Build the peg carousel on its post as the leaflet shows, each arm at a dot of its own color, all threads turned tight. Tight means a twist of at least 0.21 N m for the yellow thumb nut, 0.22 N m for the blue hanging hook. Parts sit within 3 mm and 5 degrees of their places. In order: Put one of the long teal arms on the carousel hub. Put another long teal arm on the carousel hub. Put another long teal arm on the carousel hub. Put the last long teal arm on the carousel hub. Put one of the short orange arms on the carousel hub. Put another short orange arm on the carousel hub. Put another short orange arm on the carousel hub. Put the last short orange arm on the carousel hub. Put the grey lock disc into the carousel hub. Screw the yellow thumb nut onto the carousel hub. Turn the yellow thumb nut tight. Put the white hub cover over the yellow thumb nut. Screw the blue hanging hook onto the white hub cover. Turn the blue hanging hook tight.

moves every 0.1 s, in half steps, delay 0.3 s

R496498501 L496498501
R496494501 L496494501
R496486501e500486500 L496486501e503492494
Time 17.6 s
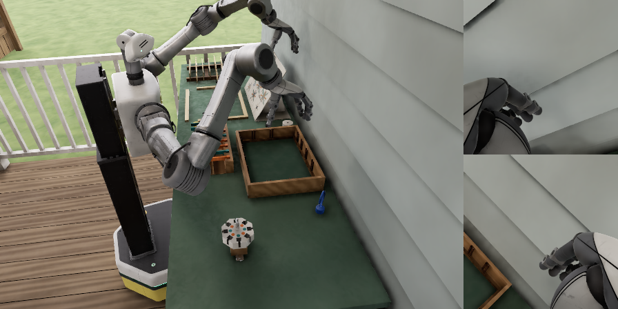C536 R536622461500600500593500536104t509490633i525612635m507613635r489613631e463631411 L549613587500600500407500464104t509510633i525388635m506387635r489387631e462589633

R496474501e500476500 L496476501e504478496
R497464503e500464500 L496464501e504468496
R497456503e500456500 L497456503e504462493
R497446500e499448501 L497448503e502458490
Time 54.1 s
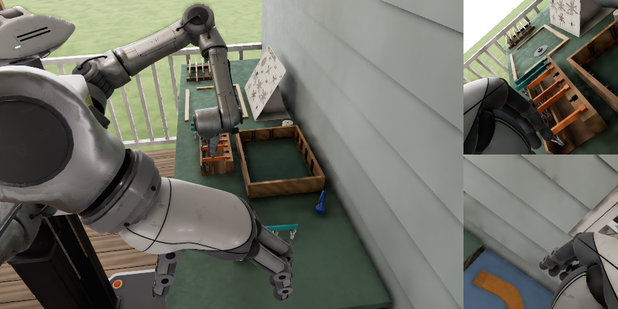C536 R493575299500600500599500510104t509490633i525612635m507613635r489613631e410585269 L475667487496600506511507401017t516466634i526433636m507433635r489457571e468565521

L493500630503500497500
L492500628503500497500
L493500627e408510575
L494500629e406516569
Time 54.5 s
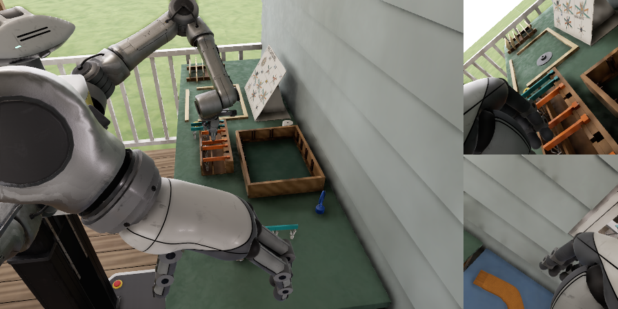C536 R493575299500600500599500510104t509490633i525612635m507613635r489613631e410585269 L474667518497600506511506401017t516466634i526433636m507433635r489457571e446563547

L493500630503500497500
L493504627
L493522621
L494546610500500497500
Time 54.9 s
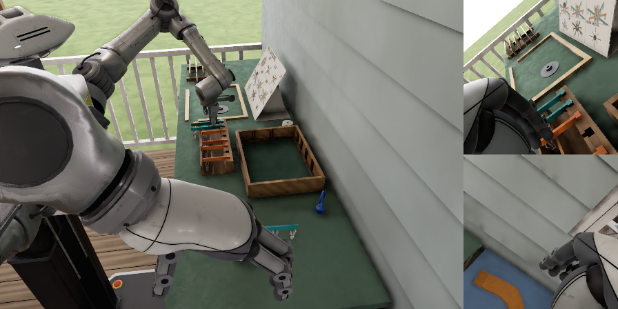C536 R493575299500600500599500510104t509490633i525612635m507613635r489613631e410585269 L473667542497600506511506401017t516466634i526433636m507433635r489457571e430564559

L495574576e495544515
L497592541503500497500e524556508
L498584518e535548500
L497564506
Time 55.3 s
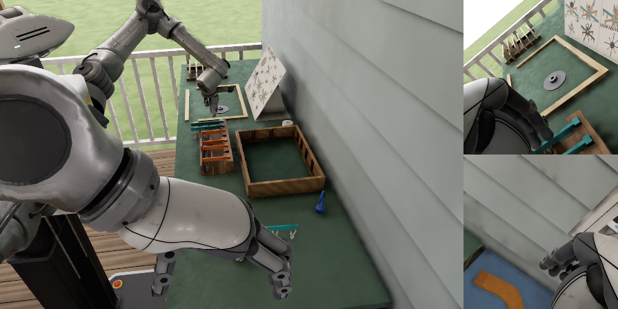C536 R493575299500600500599500510104t509490633i525612635m507613635r489613631e410585269 L472672567498600506511506401017t516466634i526433636m507433635r489457571e416568567

L497544500
L497530500
L497516500
hold
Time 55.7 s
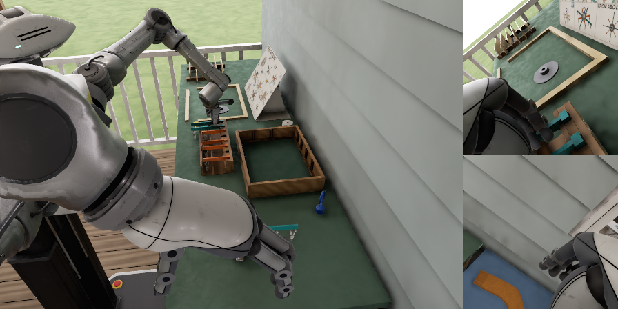C536 R493575300500600500599500510104t509490633i525612635m507613635r489613631e410585269 L472690573499600507511507401017t516466634i526433636m507433635r489457571e422578568

hold
hold
hold
hold
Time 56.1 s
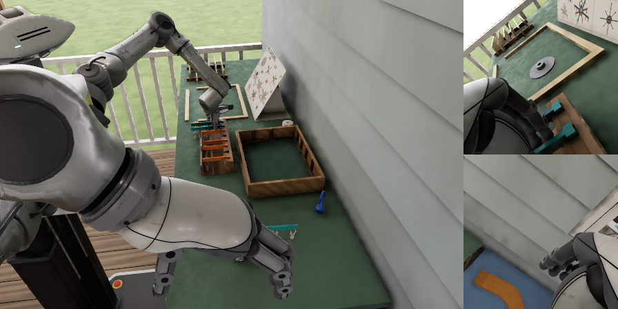C536 R493575299500600500599500510104t509490633i525612635m507613635r489613631e410585269 L472694573499600507511507401017t516466634i526433636m507433635r489457571e424580567

L499498499
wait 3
Lt500498501i499505500m500504500
Lt501496501i499506500m500505500
Li500507500m500505500
Lt501494500i500506500m500506500
Lt501494500i500507500m500505500
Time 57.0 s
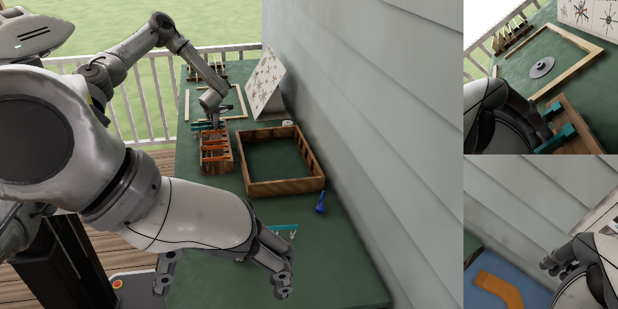C536 R493575299500600500599500510104t509490633i525612635m507613635r489613631e410585269 L472694572499600507511507401014t516465634i526436636m507435636r489457571e424580567

Lt501494500i500501499m500506500
L497494500t500496499i499505498m500502499
L497484500t501491496i498507497m500503497r500500498
L500468500t502485494i498510496m499505496r500500497
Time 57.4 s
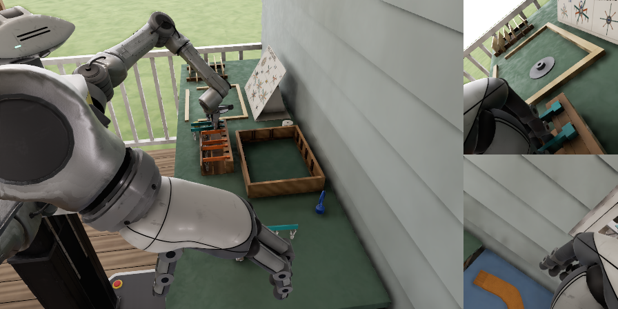C536 R493575299500600500599500510104t509490633i525612635m507613635r489613631e410585269 L472694572499600507511507401004t517460635i526441637m507441636r489457571e424580567

L500454500t502484494m499506496r500500497
L497434500500502500500t501485495i498509497r500500497
L496412498500506500500t501485495m500506497r500500497
L499398484500514500500t501485495r500499497
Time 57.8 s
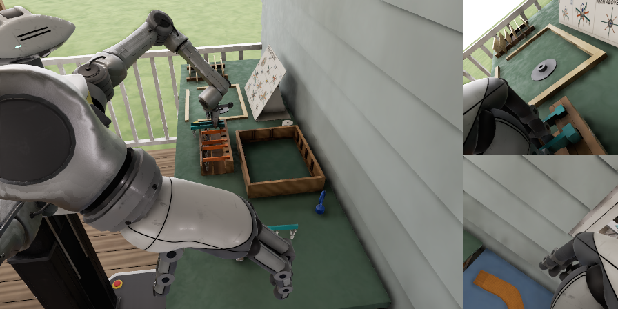C536 R493575299500600500599500510104t509490633i525612635m507613635r489613631e410585269 L472690572499600507511507401002t517459634i526442636m507441635r489457569e422578568

L504396461500524500500t501485495r500499497e452458501
L508416430500532503500t501485495r500499497
L514448401500534503500t501485495r500499497
L518474385500536500500t501485495
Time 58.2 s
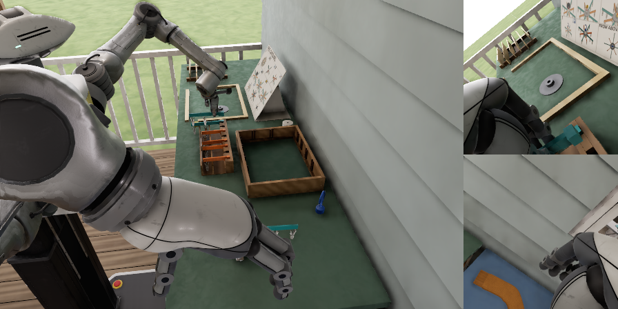C536 R493575299500600500599500510104t509490633i525612635m507613635r489613631e410585269 L472669570500600507503507400001t517459634i526442636m507442635r489456565e408568569

L518492379500536500500t501485495r500499498
L515498379499534501500t501485495r500499499e579488467
L515500379499536501500t501485495m499506498r500499499e585484459
L514500380500536500500t501485495e588488453
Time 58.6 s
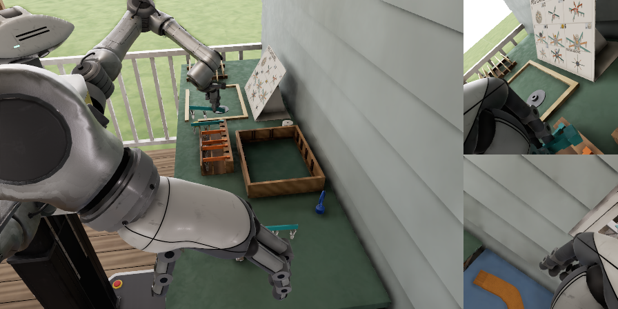C536 R493575299500600500599500510104t509490633i525612635m507613635r489613631e410584269 L475659551502600507480507402001t517459634i526442636m507442635r489455562e411565568

L514500380497536500500t501485495e587492446
L517498380497536500500t501485495
L517498380499536501500t501485495
L515500382499534501500t501485495
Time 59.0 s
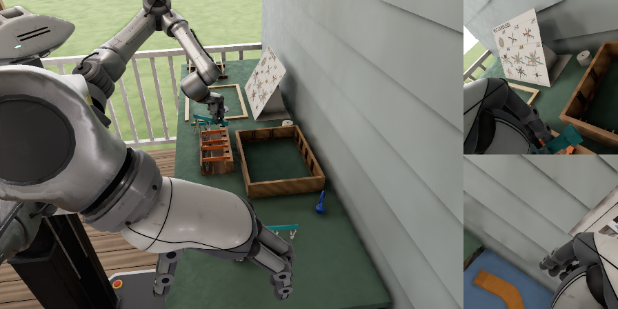C536 R493575299500600500599500510104t509490633i525612635m507613635r489613631e410585269 L479659524503600507455508411001t517459634i526443636m507442635r489454560e430563559

L515500382497536500500t501485495
L517500380497536500500t501485495e572498416
L515500382499536499500t501485495
L515498382499536499500t501485495
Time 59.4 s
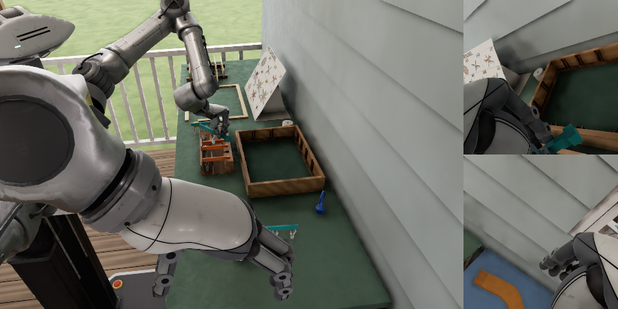C536 R493575299500600500599500510104t509490633i525612635m507613635r489613631e410585269 L483659498504600506433507427001t517459635i526443636m507442635r489454560e449562544

L515498382497536500500t501485495
L516498383497536500500t501485495
L518498382497536500500t501485495e535502415
L516504383499534499500t501485495
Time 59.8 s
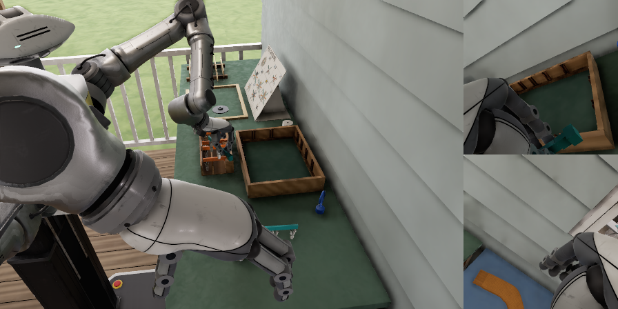C536 R493575299500600500599500510104t509490633i525612635m507613635r489613631e410585269 L487659471506600505415508448001t517459635i526443636m507442635r489454560e464562525

L515516384499534499500t501485495
L513538403497530500500t501485495
L509568434497522500500t501485495
L505580465497512500500t501485495
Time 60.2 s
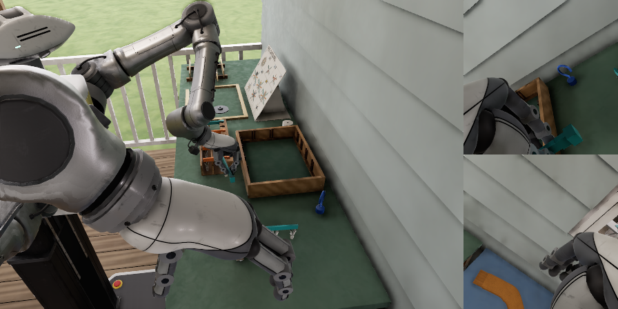C536 R493575299500600500599500510104t509490633i525612635m507613635r489613631e410584269 L491660444507600503404507472001t517459634i526443636m507442635r489454560e473562506

L502570490t501485495
L500552503t501485495
L498536504t501485495
L497522503t501485495
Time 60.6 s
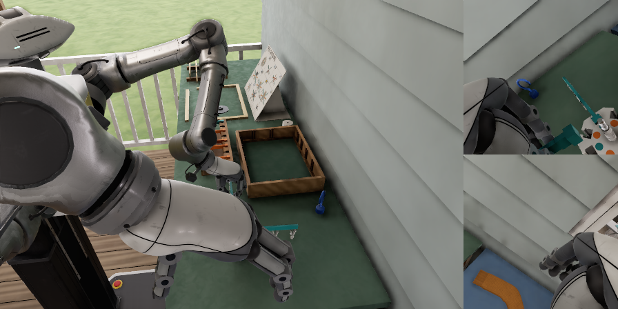C536 R493575299500600500599500510104t509490633i525612635m507613635r489613631e410584269 L494673427506600502401506489001t517459635i526443636m507442635r489454560e479573493

L499510501t501485495
Lt501485495
Lt501485495
Lt501485495
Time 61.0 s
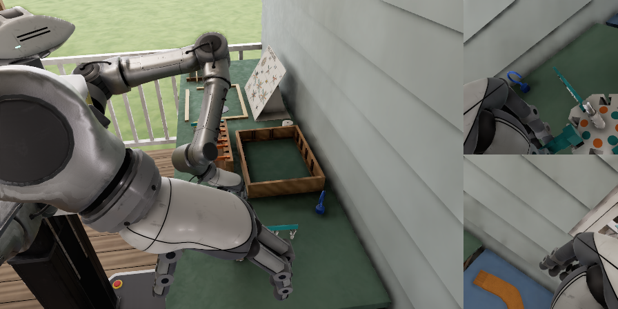C536 R493575299500600500599500510104t509490633i525612635m507613635r489613631e410584269 L494682427506600501401507489001t517459635i526443636m507442635r489454560e480581491

Lt501485495
Lt501485495
L498498504t501485495
Lt501485495
L497498503t501485495
Lt501485495
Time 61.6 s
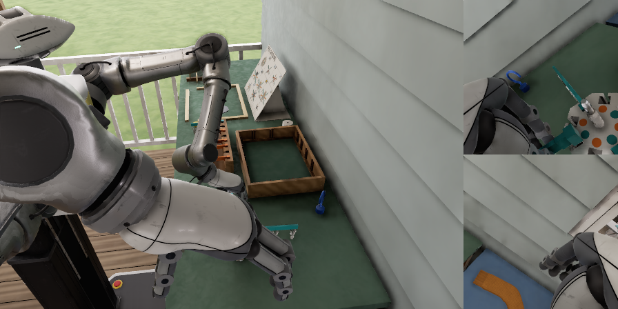C536 R493575299500600500599500510104t509490633i525612635m507613635r489613631e410584269 L494682428507600501401507489001t517459635i526443636m507442635r489454560e480581491

Lt501485495
Lt501485495
L500502503503498500500t501485495
L501506504506494500500t501485495
L500506503t501485495
L499504501t501484495
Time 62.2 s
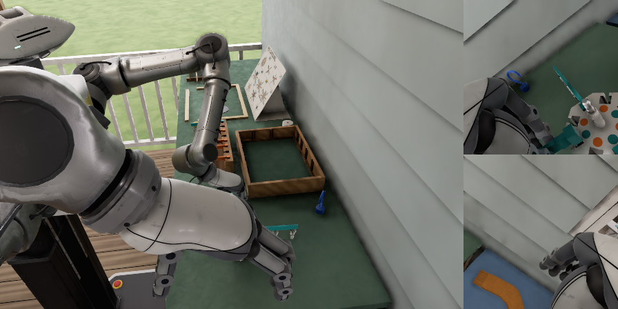C536 R493575299500600500599500510104t509490633i525612635m507613635r489613631e410584269 L494683428506600502401507488001t517459635i526443636m507442635r489454560e481581491

L497504503t501484495
L497506503t501485495
L497508503t501485495
L499508501t501485495
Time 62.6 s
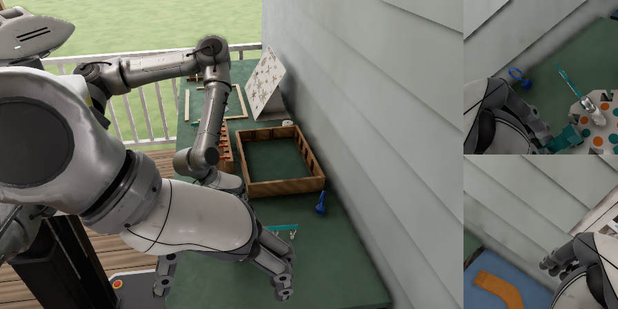C536 R493575299500600500599500510104t509490633i525612635m507613635r489613631e410584269 L494684428506600504401507486001t517459635i526442636m507441636r489454560e481582490

L499508501t501485495
L499508501t501485495
L497510503t501485495
L497510503t501485495
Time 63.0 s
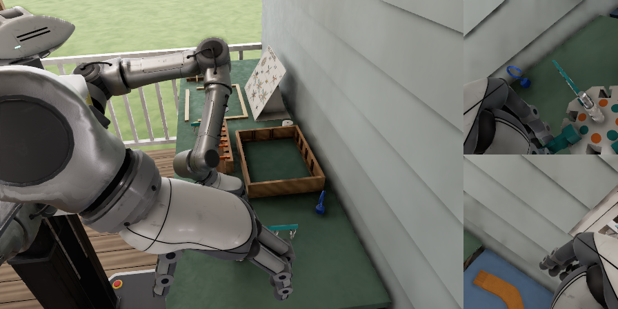C536 R493575299500600500599500510104t509490633i525612635m507613635r489613631e410584269 L495686428506600504401507486001t517459635i526442636m507441636r489454560e481584489

L499508501t501485495
L499506501t501485495
L496504501t501485495
Lt501485494
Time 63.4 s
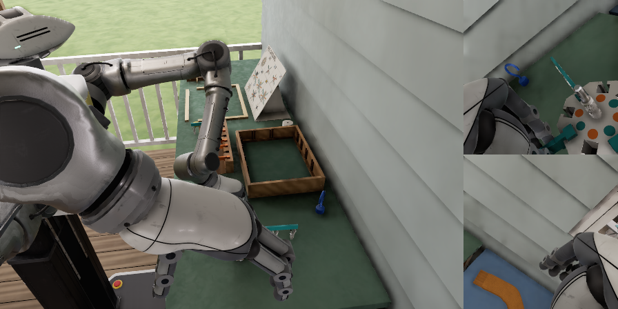C536 R493575299500600500599500510104t509490633i525612635m507613635r489613631e410584269 L495689428506600504401507486001t517459635i526442636m507441636r489454560e481586489

L499498501t501485494
Lt501485495
Lt501488496i498507497m500505497
Lt500496499i499502499m500502499
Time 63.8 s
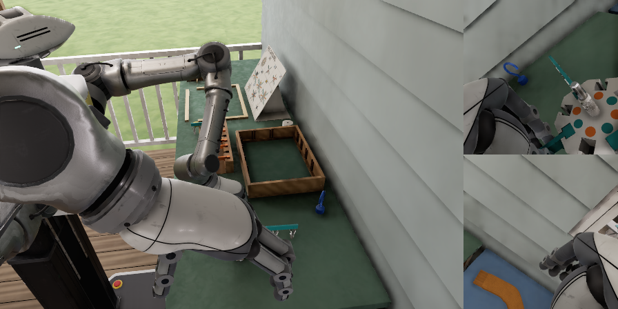C536 R493575299500600500599500510104t509490633i525612635m507613635r489613631e410584269 L494689428506600504401507486001t517459634i526442636m507441636r489454560e481587489

Lt500500499i500499500m500499500
Lt500501500
Li500499500m500499500
Lt500501500i500499500m500499500
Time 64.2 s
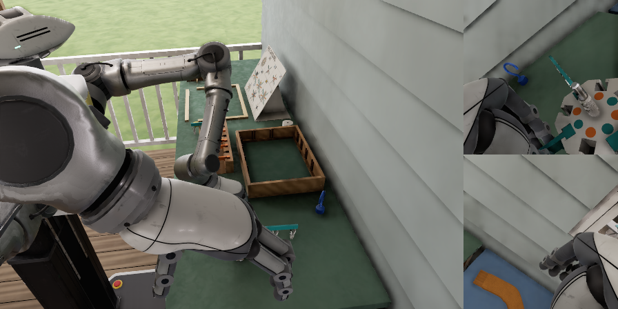C536 R493575299500600500599500510104t509490633i525612635m507613635r489613631e410584269 L495689428506600504401507486003t517461635i526442636m507441636r489454560e481587489

Lt500502500i500497500m500497500
Lt499505500i500492500m500494500r500501503
Lm500494500r500501506
Lt500502500r500501506
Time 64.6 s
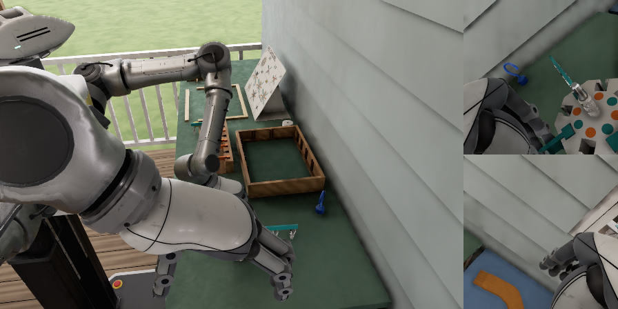C536 R493575299500600500599500510104t509490633i525612635m507613635r489613631e410584269 L495689428506600504401507486006t516462635i526440636m507440636r489454560e481587489

Lr500501506
Lr500501505
L497496503r500501504
L497482503
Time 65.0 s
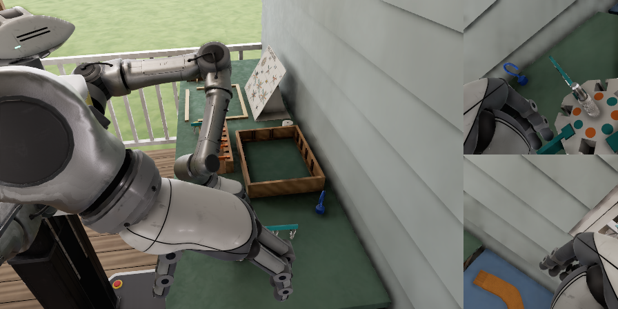C536 R493575299500600500599500510104t509490633i525612635m507613635r489613631e410584269 L495689428506600504401507486017t516466635i526433636m507433636r489455567e481587489

L497462503
L497442506500496500500
L495426513500490500500
L492422544500480500500
